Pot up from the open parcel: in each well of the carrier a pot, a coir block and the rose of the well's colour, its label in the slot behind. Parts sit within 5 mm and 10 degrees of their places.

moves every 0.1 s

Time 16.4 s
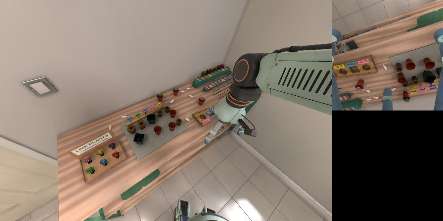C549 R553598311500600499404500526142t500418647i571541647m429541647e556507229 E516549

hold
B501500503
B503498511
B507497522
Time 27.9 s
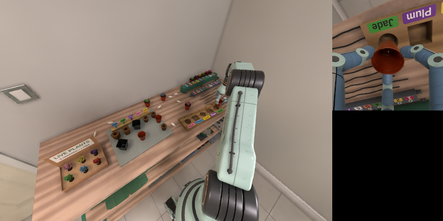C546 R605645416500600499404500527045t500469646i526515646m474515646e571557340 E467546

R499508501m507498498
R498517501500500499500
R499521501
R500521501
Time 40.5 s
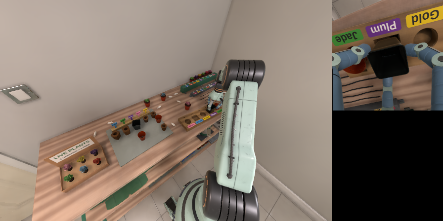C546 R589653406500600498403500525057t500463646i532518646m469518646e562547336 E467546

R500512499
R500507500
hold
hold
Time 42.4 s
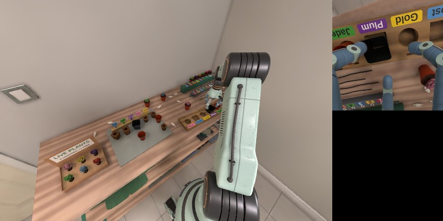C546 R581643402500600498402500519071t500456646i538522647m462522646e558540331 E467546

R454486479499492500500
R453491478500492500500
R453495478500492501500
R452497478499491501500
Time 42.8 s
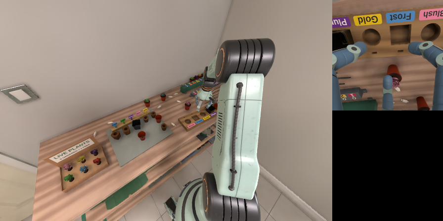C546 R563640394501600499400501509071t500456646i538522647m462522646e548530322 E467546

R452499479499490501500
R451500478500490501500
R452500478500490501500
R453500479500490500500
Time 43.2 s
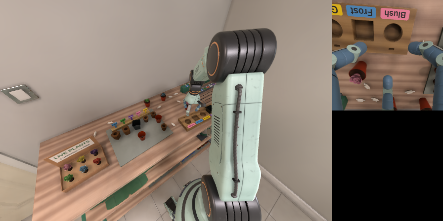C546 R542639384500600499400500494071t500456646i538522647m462522646e539524314 E467546

R453500479499490500500
R452499478499489501500
R452500478500489501500
R452500478500490501500
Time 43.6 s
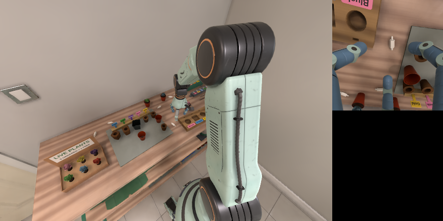C546 R518639373501600499403501476071t500456646i538522647m462522646e531521308 E467546

R452500479500490501500
R452500479500490501500
R453500478499490501500
R452500478499490501500
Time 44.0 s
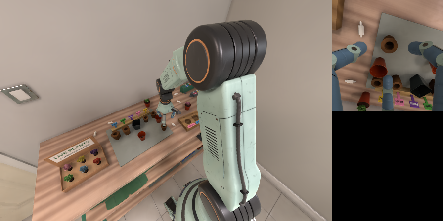C546 R497639363501600499408500461071t500456646i538522647m462522646e525520303 E467546

R452500478500491501500
R452500478500491500500
R452500478500492500500
R453501479500493501500
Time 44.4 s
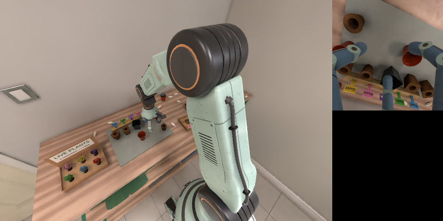C546 R477639354501600500414501450071t500456646i538522647m462522646e517520300 E467546

R458502481499494501500
R463502483499495501500
R472505488500496501500
R485511493
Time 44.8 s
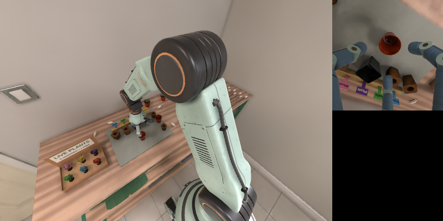C546 R462641347501600499417501444071t500456646i538522647m462522646e511523300 E467546

R493511497
R498506499
hold
hold
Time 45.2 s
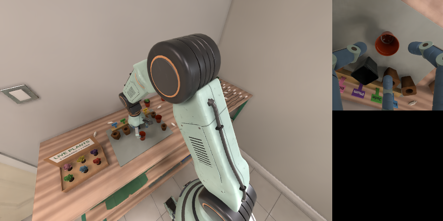C546 R461643347501600499417500444071t500456646i538522647m462522646e509524300 E467546

R500509501t500504500i497498500m503498500
R500519501i495497500m504497500
R500526501i497498500m503498500
R500527500t500503499i495497499m504497499
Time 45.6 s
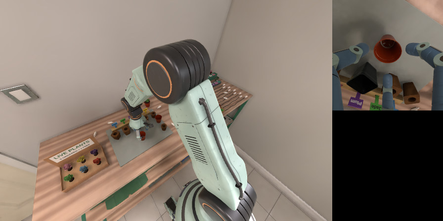C546 R461650347501600499417500444064t500460647i534520647m465520646e506527303 E467546

R500523500t500501500i501500500m500500501
R500517500i501501500m499500500
R501509500
Rt500499500
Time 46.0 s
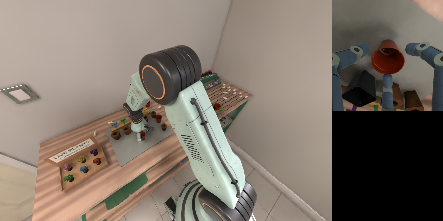C546 R462658347501600499417500444063t500461646i534520646m465520646e503530306 E467546

hold
hold
Rt500512500i490494500m510495500
Rt500512500
Rt500501500i498499500m502499500
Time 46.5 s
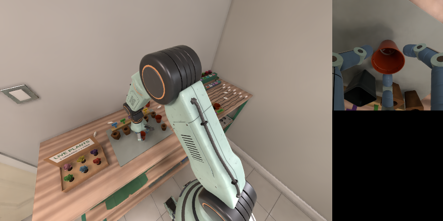C546 R462658347501600499417500444049t500469647i528516647m471516647e503530306 E467546

Rt500504499i494496498m506496498
Ri493496498m507496498
hold
hold
hold
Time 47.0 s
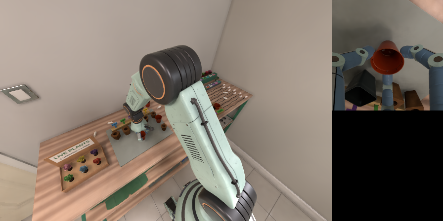C546 R462658347501600499417500444046t500469646i526515646m473515646e503530306 E467546

R500495500
R500485500500501500500
R504474501500503500500
R510466504500505500500
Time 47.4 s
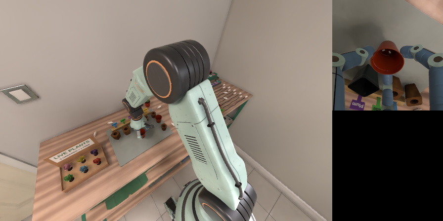C546 R463650347500600499416500446045t500469646i526515646m473515646e506527304 E467546

R519463508500507500500
R530464513500509500500
R539471517500510499500
R544478520500511499500
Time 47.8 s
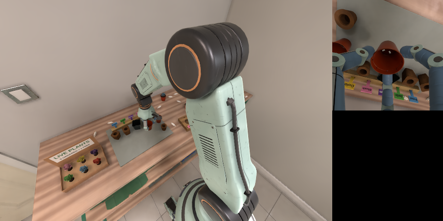C546 R476636354500600500409500458045t500469646i526515646m473515646e517520299 E467546

R546486521499512500500
R549491521499513500500
R548495522500513499500
R549498522501513499500
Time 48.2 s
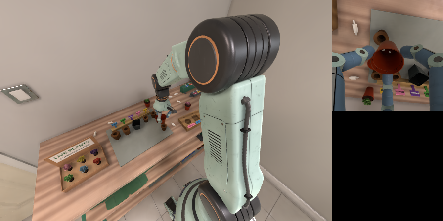C546 R495632362500600499403499475045t500469646i526515646m473515646e525518299 E467546

R548500521500513499500
R548500521500514499500
R549500522500514499500
R549500522500514499500
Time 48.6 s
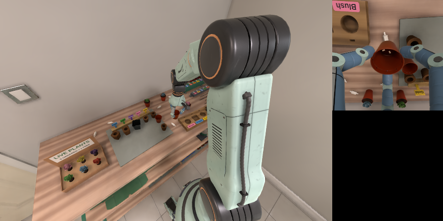C546 R519632373499600498400499498045t500469646i526515646m473515646e531518303 E467546

R548500522501514499500
R549501522501514499500
R549501522500513499500
R548501522500512499500
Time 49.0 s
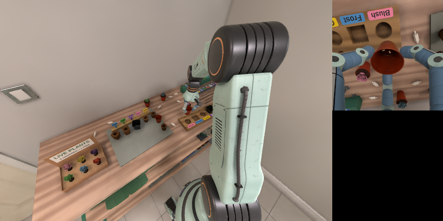C546 R540632383500600498402500518045t500469646i526515646m473515646e537521309 E467546

R548502522501512499500
R548504521500512500500
R548507521500511500500
R547511521500510499500
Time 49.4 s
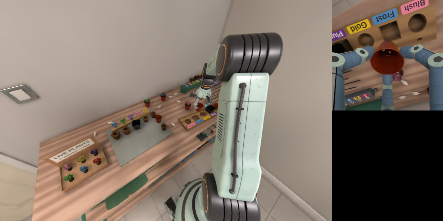C546 R559634391499600498406499533045t500469646i526515646m473515646e546526318 E467546

R540516518501508499500
R530521514501506499500
R519522509500505499500
R508521504
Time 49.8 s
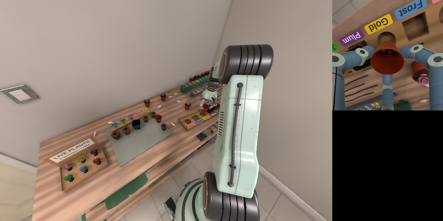C546 R573643397500600498410500543045t500469646i526515646m473515646e552534326 E467546

R502514501
R500506499501500500500
hold
hold
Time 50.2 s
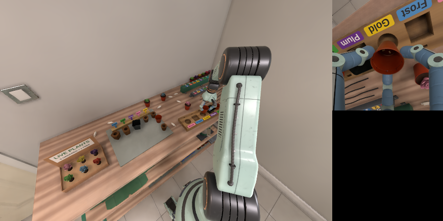C546 R573646397500600499410500543045t500469646i526515646m473515646e553535328 E467546

hold
R499508501500500499500
R499516500
R499520500499500499500
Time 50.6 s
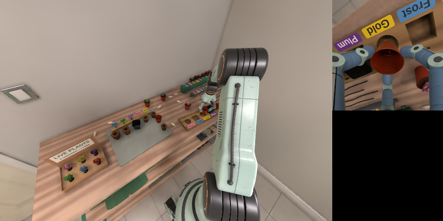C546 R573650397501600499410501543045t500469646i526515646m473515646e553537329 E467546

R500520500
R500517500
R500513500
R500507500
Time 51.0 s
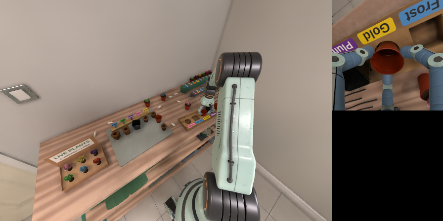C546 R573657397501600498410502543045t500469646i526515646m473515646e553540332 E467546

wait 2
Rt500503499i496498499m504498499
Rt500501500i499499500m501499500
Rt500499500i501501500m499501500
Rt500497500i503502500m497502500
Rt500496500i503502500m497502500
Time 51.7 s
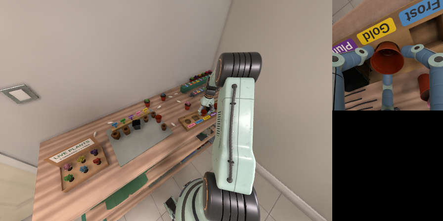C546 R573657397501600498410502543049t500467647i528516646m472516646e553540332 E467546

hold
Ri502501500
Rm499501500
R500499500
R500491500
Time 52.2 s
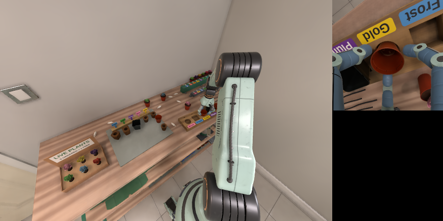C546 R573657397501600498410502543055t500464647i530518647m470518646e553540332 E467546

R499481500
R492473499
R482471497500501500500
R469475495500502500500
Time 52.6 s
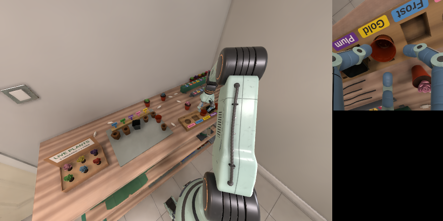C546 R569647397501600498410502544055t500464647i531518647m469518646e551535327 E467546

R459481494500503500500
R453486493500503500500
R451491493500503500500
R451495493500503501500
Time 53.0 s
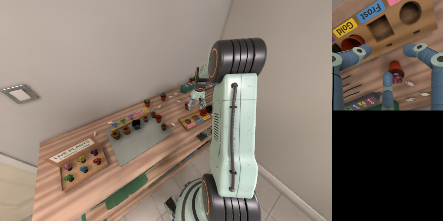C546 R550640394502600499412502548055t500464647i531518647m469518646e542529322 E467546

R451497493500503501500
R451498492500503501500
R450499492500503501500
R451500493500503501500
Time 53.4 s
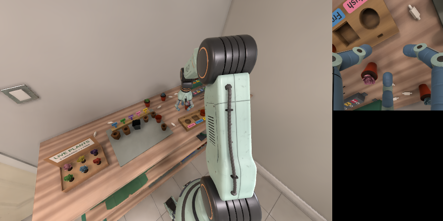C546 R531639391501600499414502551055t500464647i531518647m469518646e533528318 E467546

R450500493500503501500
R451500493500503501500
R451500492500503501500
R452501493500502501500
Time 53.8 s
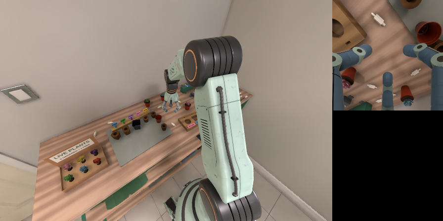C546 R506639387501600499417501556055t500464647i531518647m469518646e525528317 E467546

R453501493500502501500
R460502494
R468504495500501501500
R481508497
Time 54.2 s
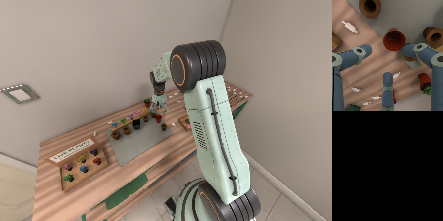C546 R489640384501600499418501558055t500464647i531518647m469518646e518530317 E467546

R492512499
R498509500500500500500
hold
hold
